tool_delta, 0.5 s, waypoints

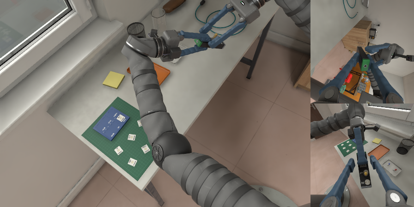R 114 573 602, -81 51 -29, -35 -1 94, 52. L 99 592 598, 88 32 35, 30 -95 10, 19. Camera 807, -11 85 52, 99 12 0

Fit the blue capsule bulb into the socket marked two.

R452551470477493518500 L478478463499507485481
